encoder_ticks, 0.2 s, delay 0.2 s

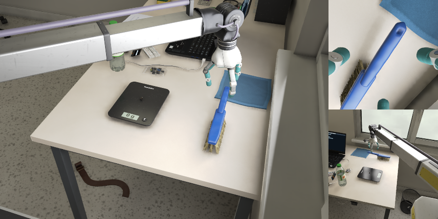R joints -40 261 248 -3 -86 41, 796 615 866, 9 0 -100, 100 0 9, 95, tips 0 -56 147, 48 28 146, -48 28 146. Torso joints 631. Camera 865 -307 1544, -22 72 -66, 95 30 1
1589,261,248,2009,1070,2511,95,0,-56,147,48,28,146,-48,28,146,631

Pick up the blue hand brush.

1589,261,248,2009,1071,2510,95,0,-56,146,48,28,146,-48,28,146,615
